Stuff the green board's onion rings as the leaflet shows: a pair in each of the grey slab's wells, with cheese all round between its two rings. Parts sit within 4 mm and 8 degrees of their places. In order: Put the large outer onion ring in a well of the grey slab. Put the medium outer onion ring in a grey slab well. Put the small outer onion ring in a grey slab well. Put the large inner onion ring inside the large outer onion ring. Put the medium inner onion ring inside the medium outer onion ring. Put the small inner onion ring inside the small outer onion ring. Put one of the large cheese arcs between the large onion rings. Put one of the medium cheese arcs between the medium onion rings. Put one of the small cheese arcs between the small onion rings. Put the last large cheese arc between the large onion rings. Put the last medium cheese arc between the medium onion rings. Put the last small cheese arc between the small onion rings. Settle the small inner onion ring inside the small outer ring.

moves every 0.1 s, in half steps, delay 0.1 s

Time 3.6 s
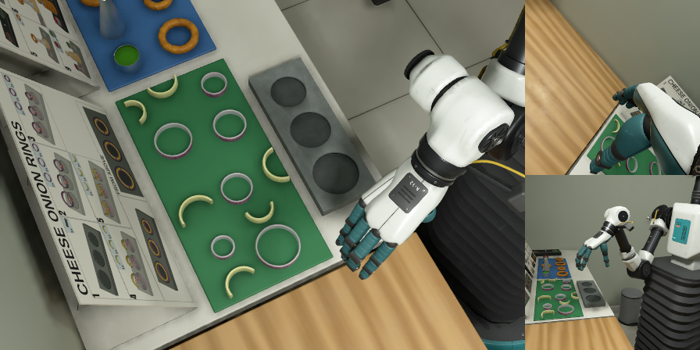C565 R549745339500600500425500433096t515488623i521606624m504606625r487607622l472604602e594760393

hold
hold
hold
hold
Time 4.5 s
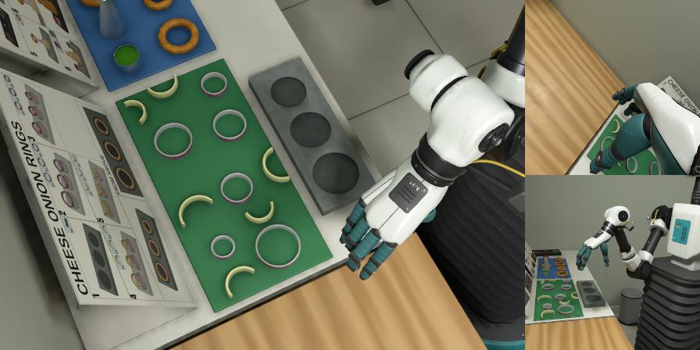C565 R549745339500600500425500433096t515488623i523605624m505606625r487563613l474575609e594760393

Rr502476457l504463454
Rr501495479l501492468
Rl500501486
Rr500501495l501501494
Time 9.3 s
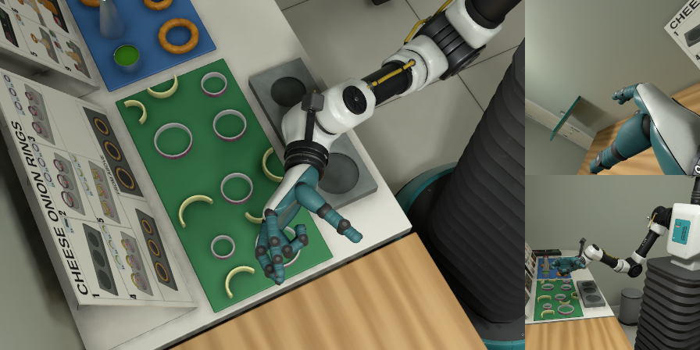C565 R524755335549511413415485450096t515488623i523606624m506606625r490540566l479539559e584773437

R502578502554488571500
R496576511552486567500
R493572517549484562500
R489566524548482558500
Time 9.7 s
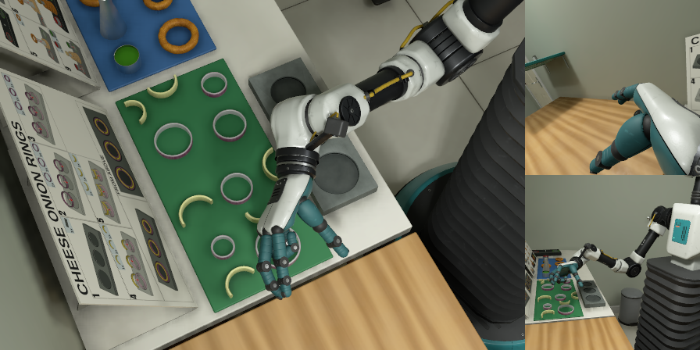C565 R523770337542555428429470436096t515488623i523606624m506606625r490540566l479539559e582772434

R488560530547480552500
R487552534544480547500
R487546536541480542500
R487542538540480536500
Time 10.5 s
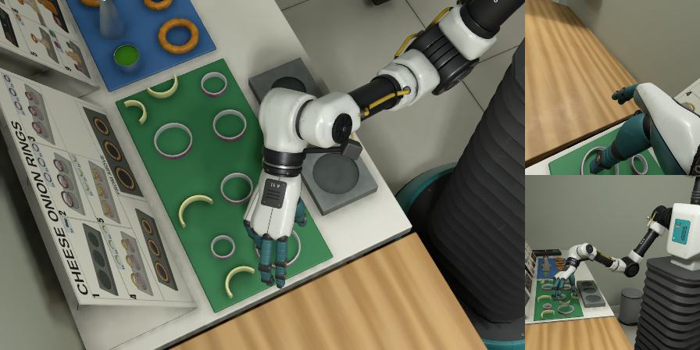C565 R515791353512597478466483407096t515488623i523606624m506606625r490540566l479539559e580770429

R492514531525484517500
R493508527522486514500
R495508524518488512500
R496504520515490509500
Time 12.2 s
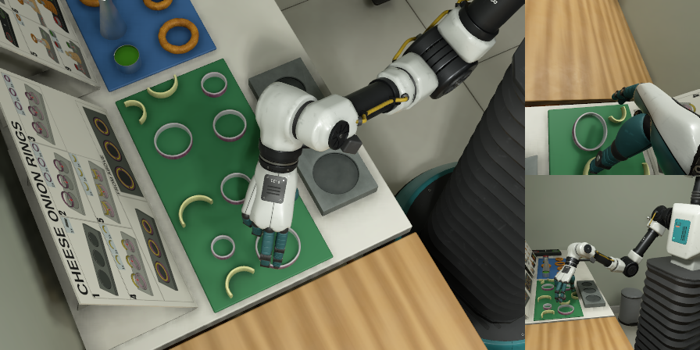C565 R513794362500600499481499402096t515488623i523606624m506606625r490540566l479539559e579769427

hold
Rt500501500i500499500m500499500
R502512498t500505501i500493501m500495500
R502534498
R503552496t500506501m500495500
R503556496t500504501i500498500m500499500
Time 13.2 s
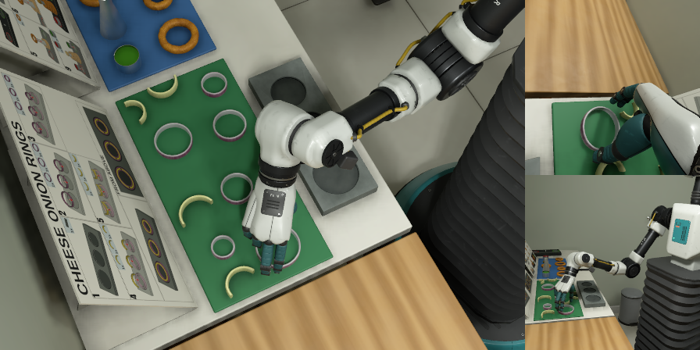C565 R512806362500600500481500402085t515497625i524597626m506599625r490540566l479539560e581771427

R504496501502498500500i500501500
hold
R502496500500500500500
hold
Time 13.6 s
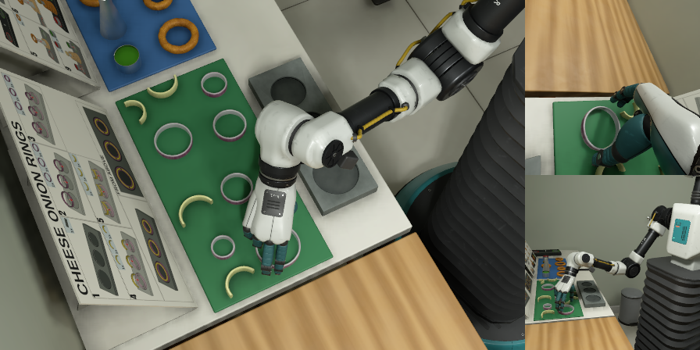C565 R513806362500600500481500402088t515496625i524598625m506599625r490540566l479539560e581771427

R502496500
R502498498
R502506498
R500516498
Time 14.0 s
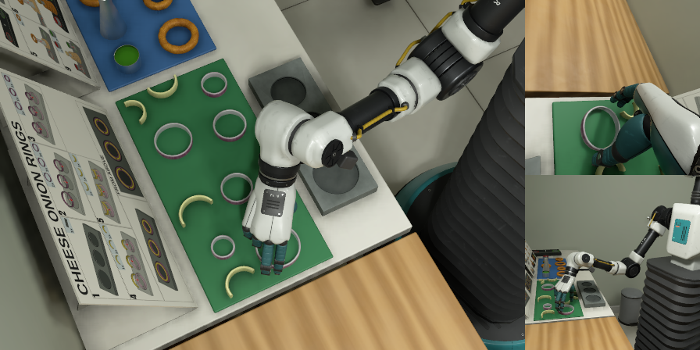C565 R512807362500600500481500402088t515496625i524598626m506599625r490540566l479539560e581771427

R500522498
R502522500t500507500i500493500m500493500
R502512500t500511500i500488500m500488500
R502506500t500508500i500493500m500493500
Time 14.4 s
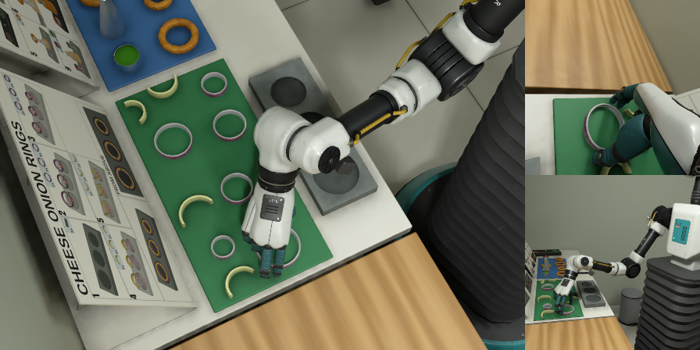C565 R512811362500600500481500402075t515502625i524592626m506592625r490540566l479539560e582771427

Ri499500500m500499500r500500499l500500499
Rt500508501i499499501m500499500r500500497l500500497
Rt501512501i499496501m500497500l501500497
Rt501510501m500496500r500500497
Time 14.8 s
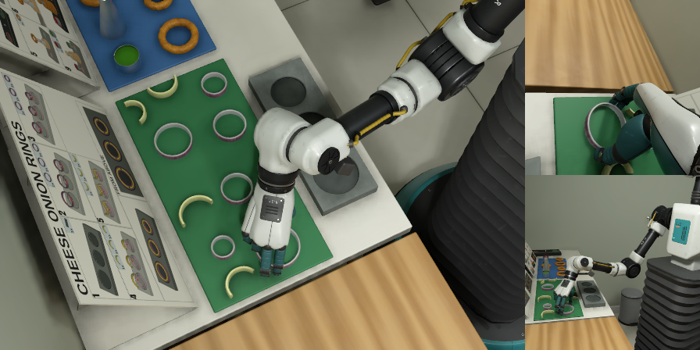C565 R512812362500600500481500402073t515504625i523592626m506591625r490540564l479539558e582771426

Rt500510500i500493500m500494500r500500497l501501497
hold
Ri500494500r500500497l500500498
Rr500500497l500500498
hold
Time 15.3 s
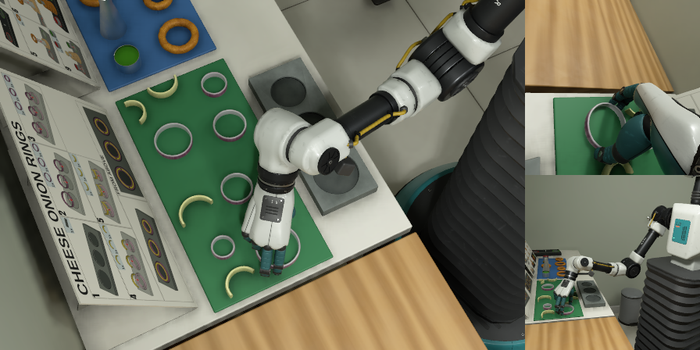C565 R512812362500600500481500402072t515503625i524591626m506591625r490540560l479540554e582771426

R504484501t501511500r500501498l500501498
R504462501
R508438510
R520428524r500501499l500501499
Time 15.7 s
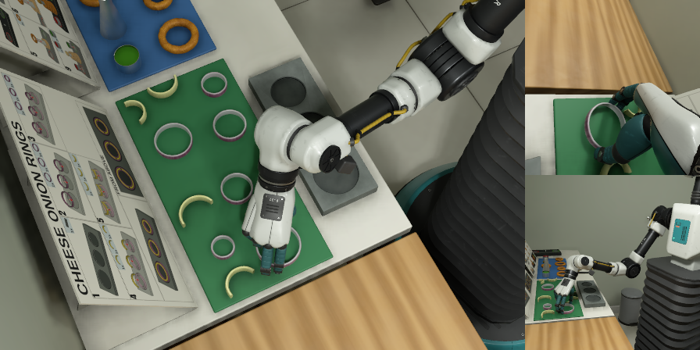C565 R513806362500600500481500402072t515503625i524591626m506591625r490541558l478541552e581771427

R542442549
R563468575
R575490596r499501499
R579498601
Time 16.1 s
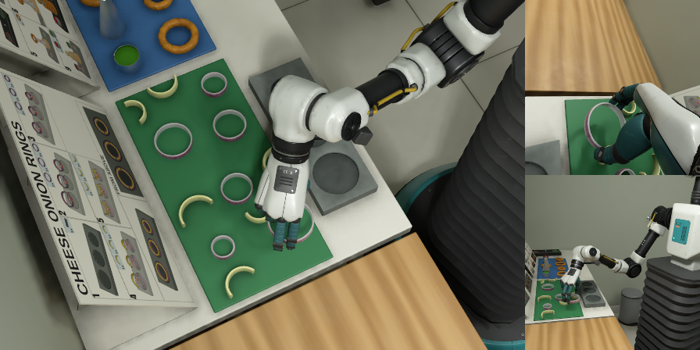C565 R523798376499600500481500402072t515503624i524591626m506591625r490542557l478542552e586774444

R577502596
R574508592
R558520570
R534536537
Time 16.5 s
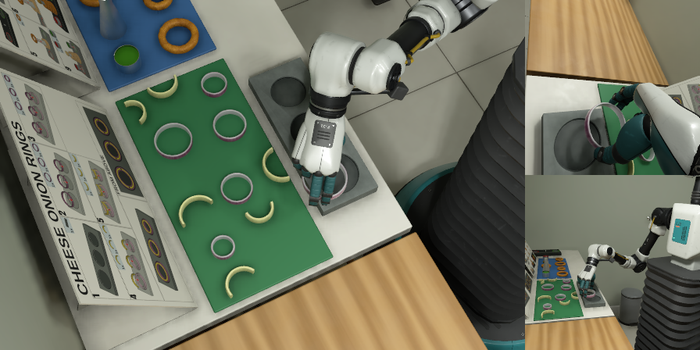C565 R535799393499600500481500402072t515503624i524591626m506591625r490542556l478542551e593771472

R514536511
hold
R500504498
hold
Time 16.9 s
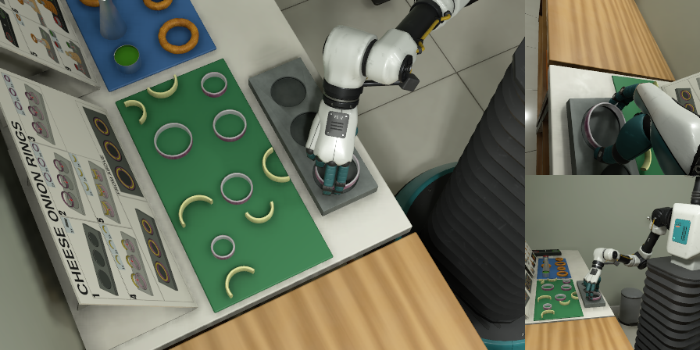C565 R538805396500600500481500402072t515503624i524591626m506591625r490542556l478542551e596771474

hold
hold
hold
R499498496
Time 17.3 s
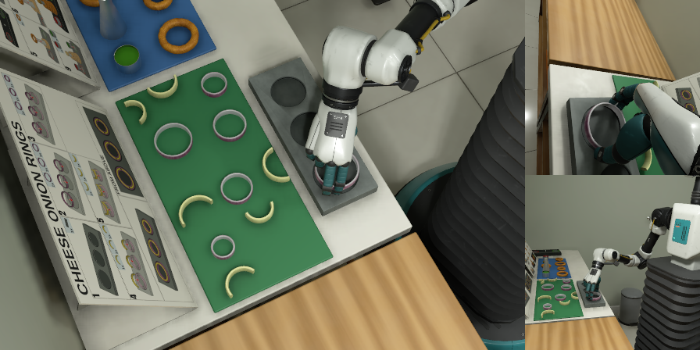C565 R538805396500600500481500402072t515503624i524591626m506591625r490542556l478542551e596771474

hold
hold
hold
R500506498
R500514498t500508500i499496500m500496499r500501499
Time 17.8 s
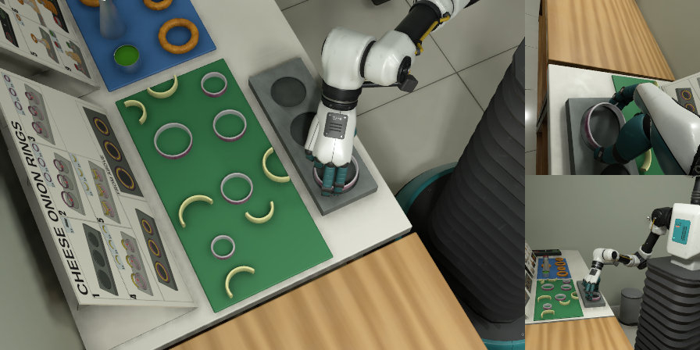C565 R538806395500600500481500402072t515503624i524591626m506591625r490542556l478542551e596771474

R502512498t500503500i500499500m500499500r500501500
R502506498t500499500i500501500m500501500r500499500
Rt500497500i500503500m500503500r500499500
Rt500497500i500504500m500504500
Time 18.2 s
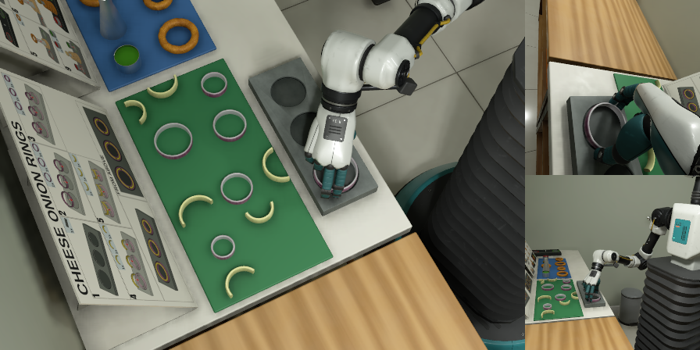C565 R538807395500600500481500402075t515502624i524592626m506591625r490542556l478542551e597772473

Ri500502500
hold
Ri500499500m500503501
R500486498m500503501
R498464498m500504501
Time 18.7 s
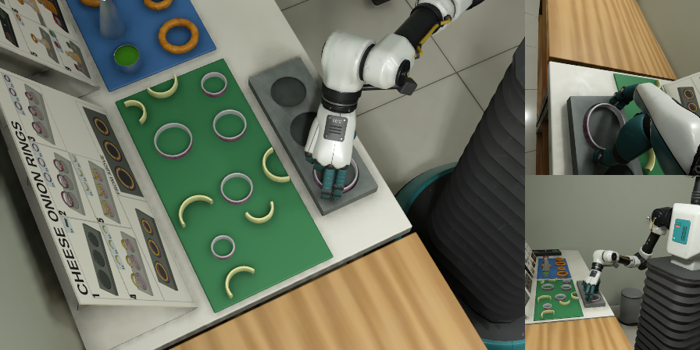C565 R538807395500600500481500402080t515499624i524594626m506594625r490542556l478542551e597771474

R477450504500508500500m500501500r500499502l500499501
R440452513500522500500m500499499r500499504l500498504
R404468520500534500500l500499503
R385484525500542500500r500500506l501499506
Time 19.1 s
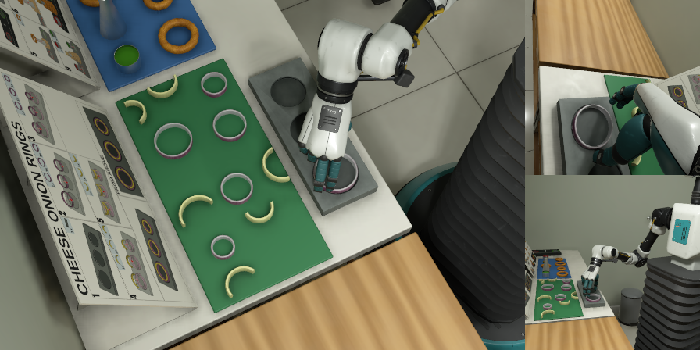C565 R530799397500600500472500404080t515499624i524594626m506595625r490540559l478540554e587766478

R377494527500546500500
R377496527502546500500r500500504l501499504
R377496527502546502500r500500502
R379496528502546502500r500500502
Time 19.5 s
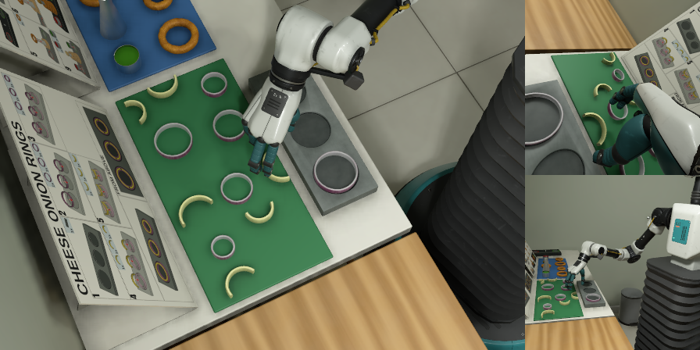C565 R506798403501600500444500417080t515499624i524594626m506595625r490540565l479539559e577763473

R378498530500546502500
R376498529500546502500
R381502528502544502500
R385508525502542502500
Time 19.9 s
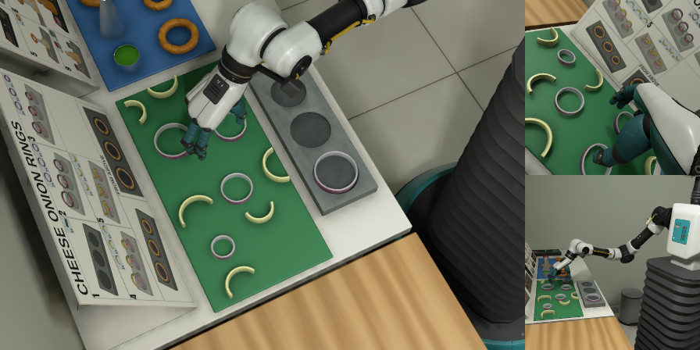C565 R480798408501600499421500438080t515499624i524594626m506595625r490540566l479539560e567761461

R411520520502534502500
R451538511502520502500
R485540503
hold
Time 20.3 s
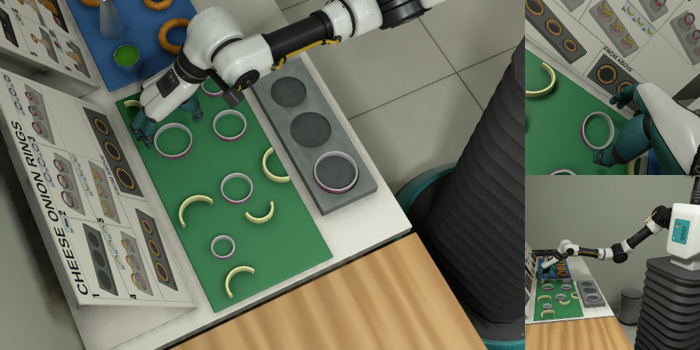C565 R465804412501600500411501455080t515499624i524594626m506595625r490540566l479539560e562759450

hold
R504498499
hold
hold
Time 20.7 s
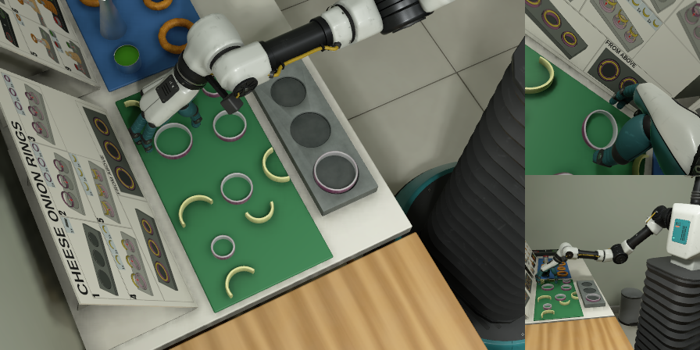C565 R465806412500600500411500455080t515499624i524594626m506595625r490540566l479539560e562759450

hold
hold
R504494501
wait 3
R504506501
R506516501
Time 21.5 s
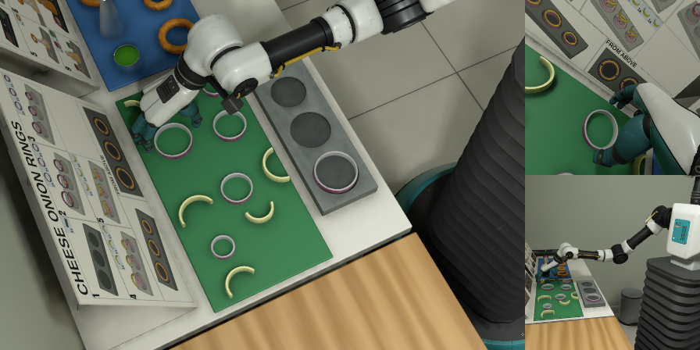C565 R465806412500600500411500455080t515499624i524594626m506595625r490540566l479539560e562759450

R508522502
R504520501t500507500i500495500m501494500
R502512500t500513500i500489500m501488500
R502504500500502500500i500489500m500488500
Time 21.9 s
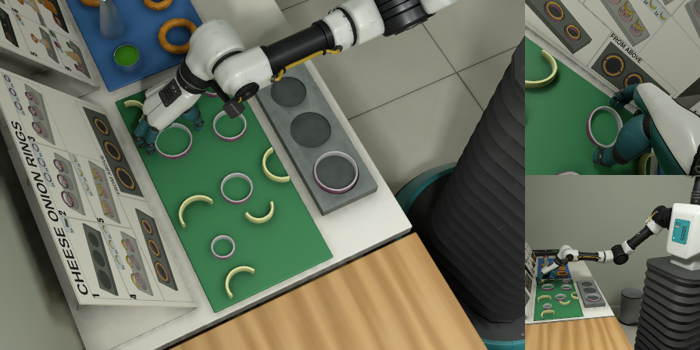C565 R465811412500600500411500455073t515503624i524591626m506591625r490540566l479539560e563760449

Rt500504500i500499500m500498500r500500499
Rt500508500i499499500m500499500r500500497l500501498
Rt501513500i499497500m500497500l501500497
Rt501511500r500500497l501500497
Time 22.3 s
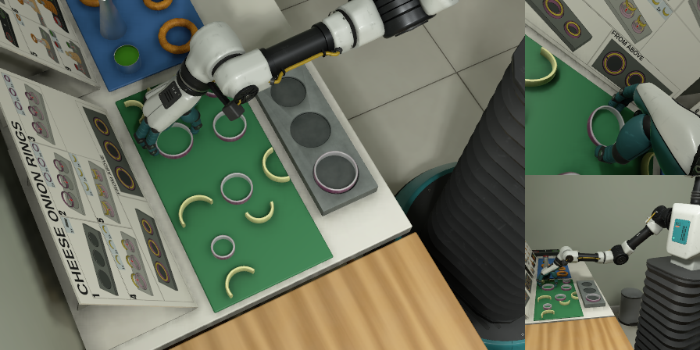C565 R465811412500600500410500456065t515507624i524587626m506587625r490540564l479539558e563760449

Rt501512500i500493500m500493499r500500497l501501497
Rr500500497l501500498
Rr500500497l500500498
Rt500512499r500501497l500500498
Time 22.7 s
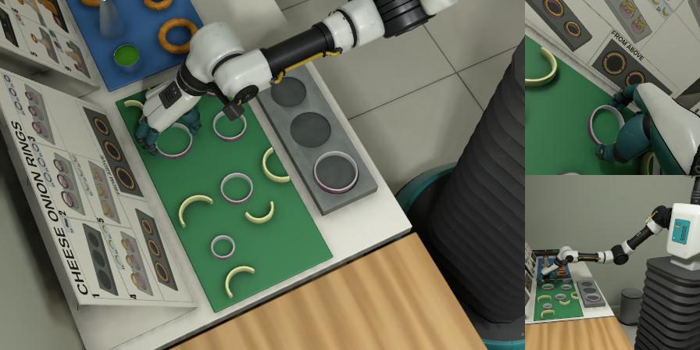C565 R465811412500600500410500456064t515508625i524587626m506587625r490540561l479540555e563760449

hold
R504484499i499494500r500501497l500501498
R504460499
R518438501
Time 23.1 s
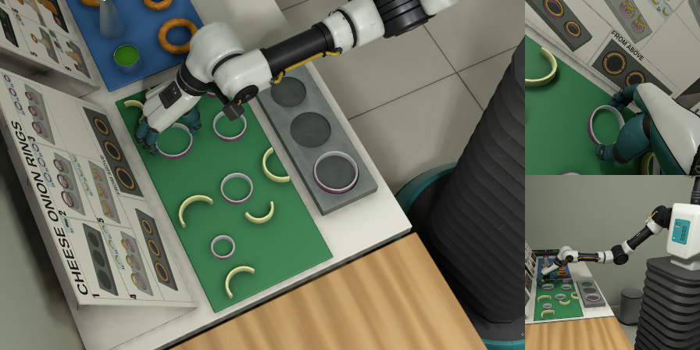C565 R466810412500600500410500456064t515508624i524587626m506587625r490541558l479540552e563760450

R544432504500502500500r500501499l500501499
R580446507500504500500
R611470507500506500500
R631490509500508500500
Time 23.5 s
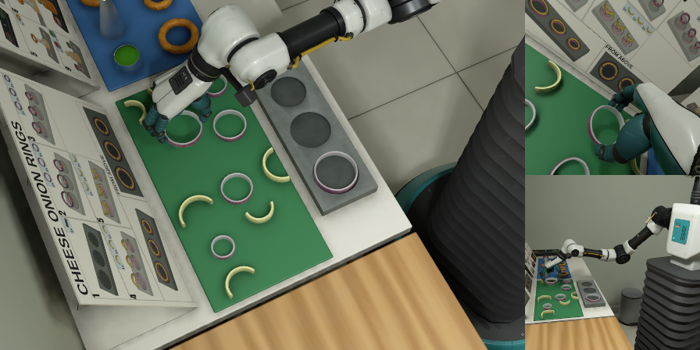C565 R476799413499600500410500457064t515508624i524587626m506587625r490542556l478541551e570762463

R637498508498508498500
R637498508498508498500
R637498508500508498500
R637502508500508498500
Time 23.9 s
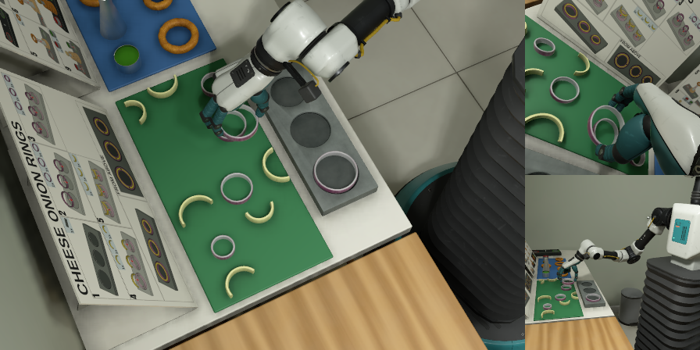C565 R502798415499600500407499462064t515508624i524587626m506587625r490542556l478541551e586765479

R633504507500508498500
R609514505500506498500
R571532501
R533538498
